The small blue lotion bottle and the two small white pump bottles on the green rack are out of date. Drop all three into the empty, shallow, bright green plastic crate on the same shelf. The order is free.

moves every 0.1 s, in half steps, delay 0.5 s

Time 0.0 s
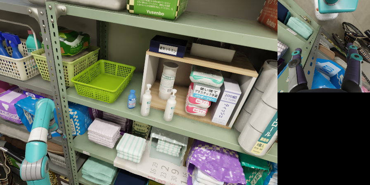C532 R405688414500600500411500455106t500437622i510562623m490562623e415665358

hold
R500496500
R500486500e500486500
R500474500e501472498
R500462500e500462500
R500452500e499460504
R500448500e500458506
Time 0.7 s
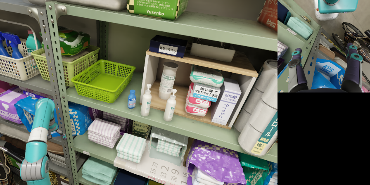C532 R405688414500600500411500455106t500437622i510562623m490562623e415665358

R500452500e499458504
R500456500e499458502
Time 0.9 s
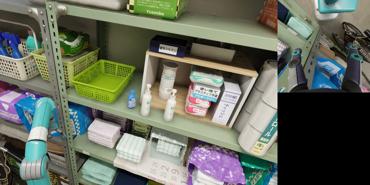C532 R405686414500600500411500455106t500437622i510562623m490562623e415664358

R500458500e500458500
R500460500e500458500
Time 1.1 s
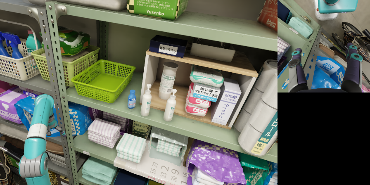C532 R405682414500600500411500455106t500437622i510562623m490562623e415660358

R500460500e500458500
R502460501e500458500
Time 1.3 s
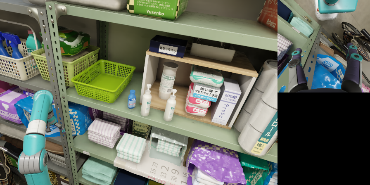C532 R405676414500600500411500455106t500437622i510562623m490562623e415655358

R502460501e500458500
R500460500e500458500
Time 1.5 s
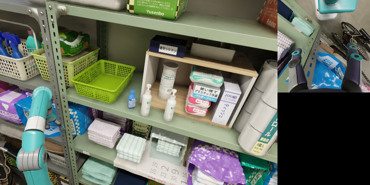C532 R405671414500600500411500455106t500437622i510562623m490562623e415650359

R500460500e500458500
R499460502e500458500
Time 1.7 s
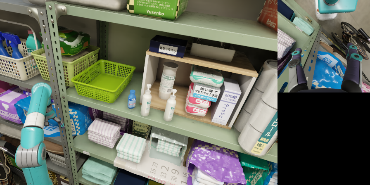C532 R405667414500600500411500455106t500437622i510562623m490562623e415646359

R499460502e501458498
R500468500e500458494
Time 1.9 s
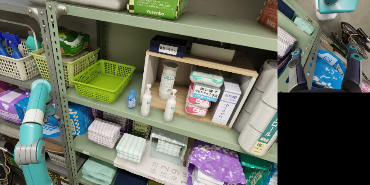C532 R405662414500600500411500455106t500437622i510562623m490562623e415641359

R500480500e501470492
hold
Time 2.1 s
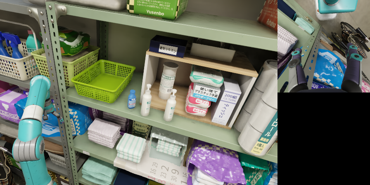C532 R405658414500600500411500455106t500437622i510562623m490562623e415637358

hold
hold
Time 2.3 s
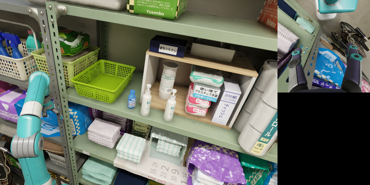C532 R405654414500600500411500455106t500437622i510562623m490562623e415632358

hold
R505496498502508501500t500501500i500499500m500499500
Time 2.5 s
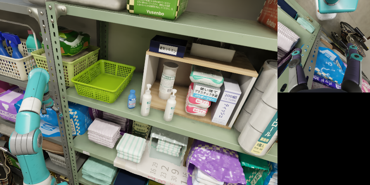C532 R405651414500600500411500455106t500437622i510562623m490562623e415628358

R512492496506520500500t500510500i500490500m500490500
R519488495510534502500t500512500i500488500m500488500
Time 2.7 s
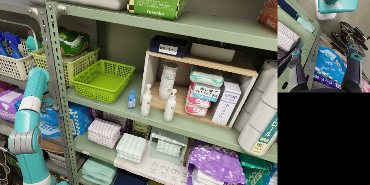C532 R405650414500600500411500455106t500437622i510562623m490562623e415626358

R528484494512546503500t500511499i500489499m500489499
R535480493516556504500t500508499i500490499m500490499
R538478491517564505500t500506500i500489500m500489500
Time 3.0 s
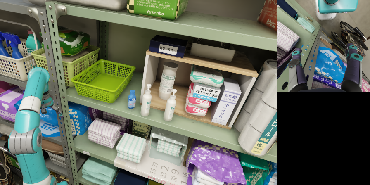C532 R405650414500600500411500455106t500437622i510562623m490562623e415626358

R540478490519566507500t500506500i500488500m500488500
R540476490519566507500t500506500i500488500m500488500
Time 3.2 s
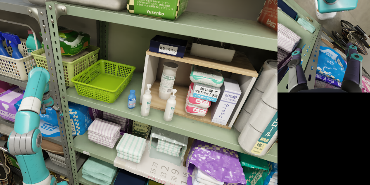C532 R406649414500600502408501462105t500439623i510559624m490559624e415626356

R540476490520566510500t500507500i500495500m500495500
R540478492521566513500t500508500i500495500m500495500
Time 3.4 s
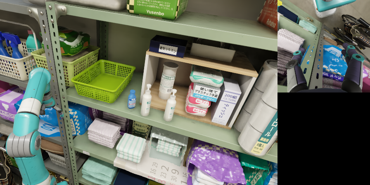C532 R409648413500600507403501478088t500448623i510551624m490551624e415626354

R542478493520566514500t500508500
R542476493521564517500t500500501i500496500m500496500
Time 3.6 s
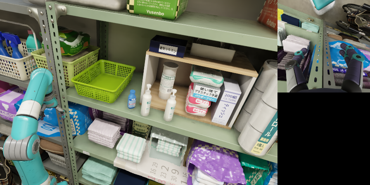C532 R413645412500599513400500501078t500452622i510545623m490545623e415626350

R542476491521564517500t500509499i500489498m500489498
R540476490523564518500t500503500i500499500m500499500
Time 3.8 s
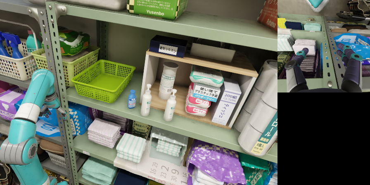C532 R418643411501598520403496526068t500455622i510537623m490537623e415627347

R540476492525564519500t500510499i500495500m500495500
R542476493524562520500t500499500i500505501m500505501
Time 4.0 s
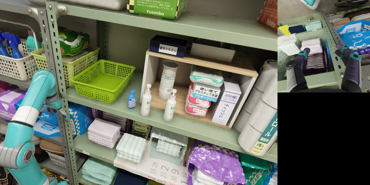C532 R422640410502596528413488548061t500460622i510535623m490535623e413627344

R543476494526560521500t500499500
R543476495528560522500t500497500
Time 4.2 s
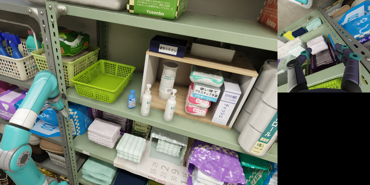C532 R427638410503594534428478566056t500463623i510533623m490533623e411628342

R543478495528560522500
R545478496530558523500
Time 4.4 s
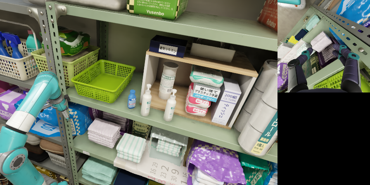C532 R431635409506591541448468579047t500467622i510528622m490528622e408628341

R546476497532556523500
R546476497533556524500
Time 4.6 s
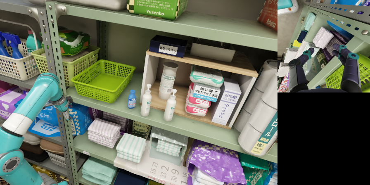C532 R436633408510587548470457585045t500469622i510528623m490528623e405628341

R546478497535556525500
R546478497535556525500
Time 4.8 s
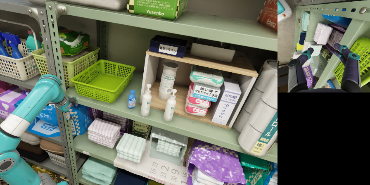C532 R441630408514583554494446584050t500467622i510532623m490532623e402629341

R548476500537554526500
R549478500539552526500
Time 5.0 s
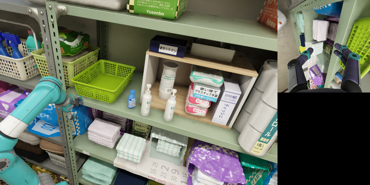C532 R446627407519578559517438577051t500467622i510532623m490532623e400629343

R550478498539550526500
R548478498542550525500
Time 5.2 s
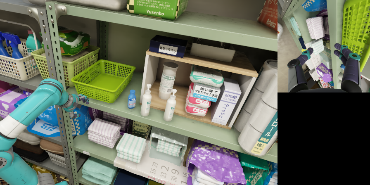C532 R451625407525573564538432563051t500467622i510532623m490532623e397629344

R550478498543550526500
R549480500545548527500
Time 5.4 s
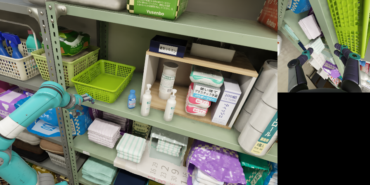C532 R456622407532567567556429543051t500467622i510532623m490532623e396629346

R551482501545546527500
R551482501545546527500
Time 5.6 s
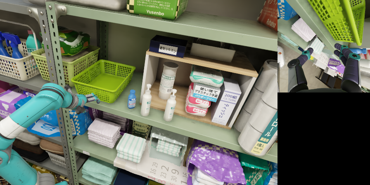C532 R462619407539560569569431521051t500467622i510532623m490532623e395629347

R551482503548542526500
R546484503546538525500
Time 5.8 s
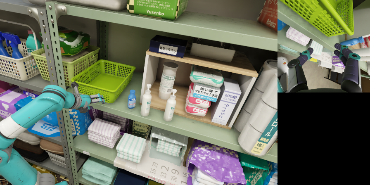C532 R467617407547554570577437497051t500467622i510532623m490532623e395629348

R540488503539532522500
R531490504532526517500
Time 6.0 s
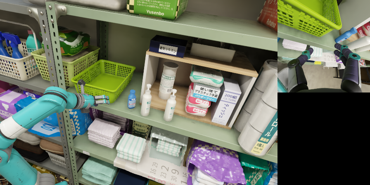C532 R473615407554547569581447473051t500467622i510532623m490532623e395629348

R521494502523518511500
R513496501517510507500
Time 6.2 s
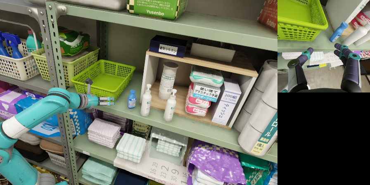C532 R479613407561542567579462451051t500467622i510532623m490532623e396629348

R506498500
R502500501502502501500
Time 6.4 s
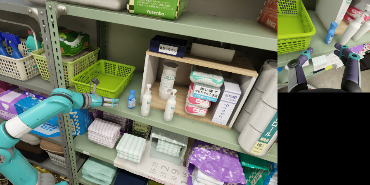C532 R484611407567536565573479435051t500467622i510532623m490532623e397629348

hold
hold
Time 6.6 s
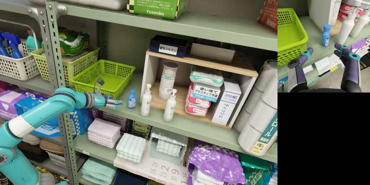C532 R488609407571533562568492427051t500467622i510532623m490532623e399628348

R508504507t500503500i500497500m500497500
R519512516t500505499i500496499m500496499
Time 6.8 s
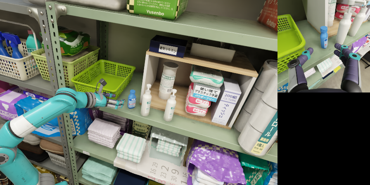C532 R489609407573531561565499424051t500467622i510532623m490532623e399628349

R531518525t500502500i500498500m500498500
R538520530t500507499i500495499m500495499
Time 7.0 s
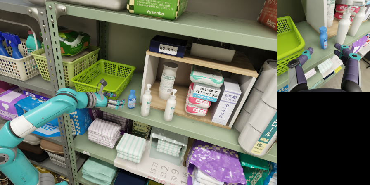C532 R489609407573531561564500423051t500467622i510532623m490532623e399628348

R536518529t500499500i500500501m500500501
R529514524
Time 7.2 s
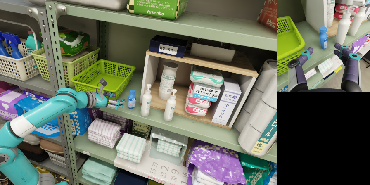C532 R489609408573531561564500423051t500467622i510532623m490532623e399628348

R520510519i500502500m500502500
R517508516t500498501
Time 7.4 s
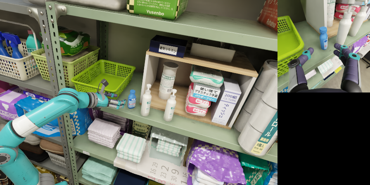C532 R491610409573531561564500423047t500469622i510531623m490531623e401628349

R517508516
R516508515
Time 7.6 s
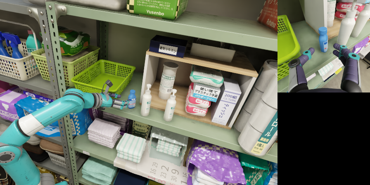C532 R495612412573531561564500423044t500471622i510529623m490529623e404627350

R514506512
R512504509
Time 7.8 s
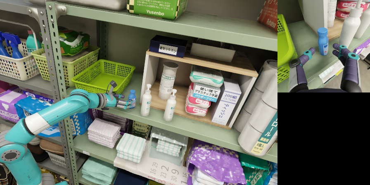C532 R499614415573531561564500423044t500471622i510529623m490529623e407627352

hold
hold
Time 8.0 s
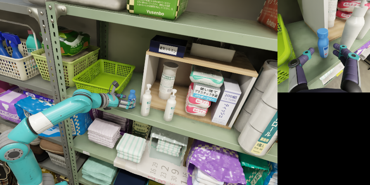C532 R501615417573531561564500423046t500469622i510530623m490530623e408627352

R500500500
hold
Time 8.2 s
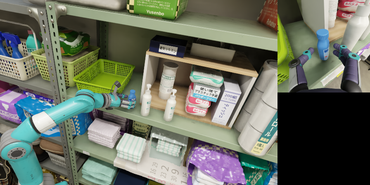C532 R502616418573531561564500423047t500469623i510530623m490530623e410626353

Rt500505499i500496500m500496500
Rt500512499i500488500m500488500
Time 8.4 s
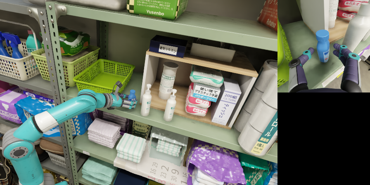C532 R504616419573531561564500423047t500469623i510530623m490530623e411626354

Rt500512500
Rt500512500i500488500m500488500
Rt500501500i500499500m500499500
Rt500506498i500496499m500496499
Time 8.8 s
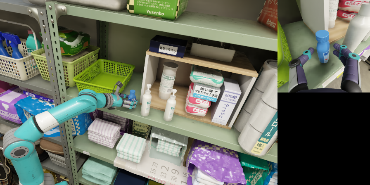C532 R504616420573531561564500423047t500469623i510530623m490530623e411626354

Rt500512495i500491497m500492497
Rt500515494i500488496m500489496
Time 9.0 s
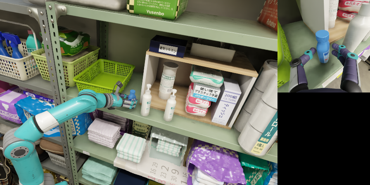C532 R504616420573531561564500423034t500476622i510524623m490524623e411626354

Rm500489496
R498498495501498498500t500514495i500487496m500487496
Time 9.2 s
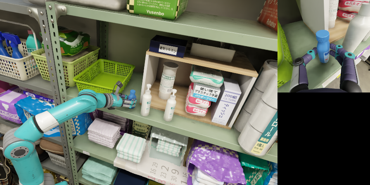C532 R504616420573531561564500423025t500480623i510520623m490519623e411626354

R495492485500494496500
R492478471501490496500
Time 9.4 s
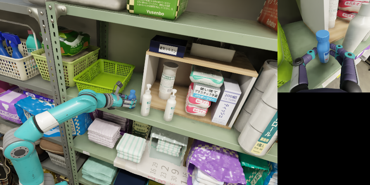C532 R504616420573531561564500423025t500480622i510520623m490519623e411626354

R491460468504488495500
R486438488507486494500
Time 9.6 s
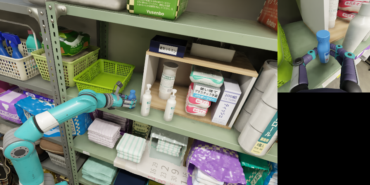C532 R504616420573531561564500423023t500482621i510519623m490519623e411626354

R479424515509484495500
R476422540509486495500
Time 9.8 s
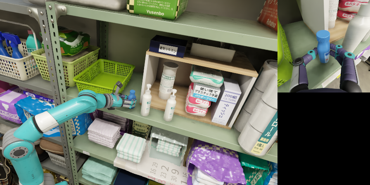C532 R504616419573530562565499424023t500482621i510519623m490519623e411626354

R472430554507486494500
R470444559506488496500
